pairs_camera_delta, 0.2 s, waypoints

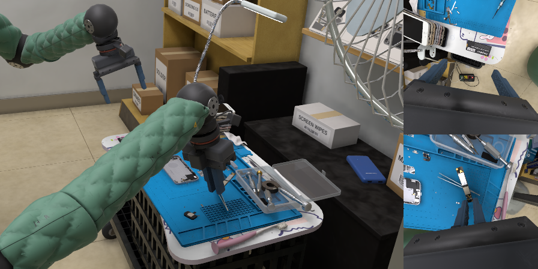R 32 116 1043, 20 85 49, 77 17 -62, 12. L -218 -122 1337, 23 86 46, -87 39 -29, 101. Base. Camera 618, 6 -90 -43

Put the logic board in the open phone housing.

R: position x=-27 y=-35 z=+67 rotation rx=-3.8 ry=-21.7 rz=-16.8 grip=-2 | L: position x=+0 y=+0 z=+0 | base forward=+0 left=+0 turn_left=+0.0
